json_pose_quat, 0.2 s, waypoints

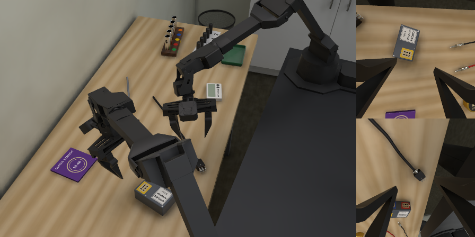R 336 -13 96, -23 22 -95, -91 -40 13, 66. L 436 189 127, -37 15 -92, 22 97 7, 66. Camera 56 745 929, 29 -67 -69, -92 -40 0
{"right": {"position": [0.336, -0.013, 0.096], "rotation": [0.028, -0.822, 0.547, 0.159], "gripper": 0.066}, "left": {"position": [0.436, 0.189, 0.127], "rotation": [0.195, -0.104, -0.974, -0.056], "gripper": 0.066}}

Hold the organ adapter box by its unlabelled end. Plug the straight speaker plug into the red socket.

{"right": {"position": [0.326, -0.007, 0.081], "rotation": [0.042, -0.873, 0.457, 0.164]}, "left": {"position": [0.433, 0.176, 0.107], "rotation": [0.208, -0.115, -0.970, -0.053]}}
